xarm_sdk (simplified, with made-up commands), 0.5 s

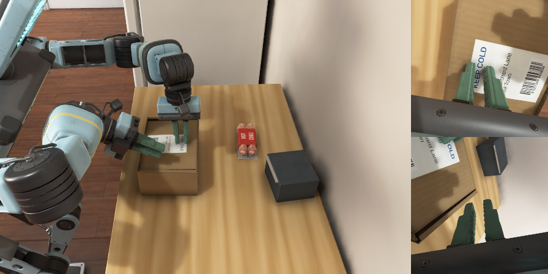R 516 -97 958, 88 -3 -48, 48 -2 88, 13. L 574 -1 909, 3 -16 -99, -100 5 -4, 14. Base. Camera 602 -808 1623, 4 75 -66, 100 -4 0
right.set_servo_cartesian([516.3, -97.1, 958.0, 118.5, -0.1, 88.0])
right.set_gripper_position(101)
left.set_servo_cartesian([573.5, -1.2, 909.5, -177.9, -9.3, -93.1])
left.set_gripper_position(107)
base.move(0.0, 0.0, 0.0)

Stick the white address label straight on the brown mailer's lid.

right.set_servo_cartesian([563.0, -164.2, 974.8, 118.4, -0.1, 88.0])
left.set_servo_cartesian([548.1, 0.4, 904.1, -177.9, -9.4, -93.1])
base.move(0.2, 0.1, 0.0)
